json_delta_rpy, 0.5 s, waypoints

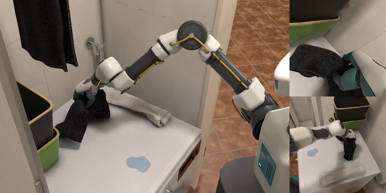R 610 -478 130, 0 0 -100, 87 -50 0, 13, tips 20 47 119, 20 78 125, 4 74 126, -13 72 122, -28 72 109. Camera 585 530 1029, -16 -74 -65, -98 19 1

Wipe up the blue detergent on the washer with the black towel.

{"arm": {"position": {"x": 1.7, "y": -0.5, "z": 1.2}, "rotation": {"roll": -0.1, "pitch": -0.2, "yaw": 0.0}, "grip": 0.00, "thumb": {"thumb_x": -1.1, "thumb_y": 17.8, "thumb_z": -9.2}, "index": {"index_x": 0.3, "index_y": -17.5, "index_z": -3.9}, "middle": {"middle_x": 0.4, "middle_y": -11.6, "middle_z": -3.4}, "ring": {"ring_x": 0.1, "ring_y": -1.4, "ring_z": -0.3}, "little": {"little_x": 0.0, "little_y": -0.4, "little_z": 0.0}}}
